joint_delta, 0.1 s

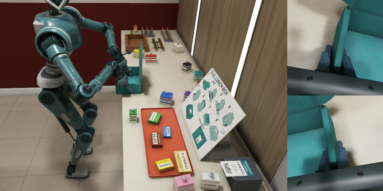R joints 38 40 -66 117 20 -82 67, 459 -148 848, 56 -1 -83, -1 -100 1, 9. L joints 64 34 -96 113 28 -78 89, 458 90 846, 56 -1 -83, -1 -100 1, 18. Torso joints 418. Base. Camera 423 -1437 1678, 7 83 -56, 100 -7 2

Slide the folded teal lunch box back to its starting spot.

R497501496499494509499491 L497495480490473506521497 T498 B500500500
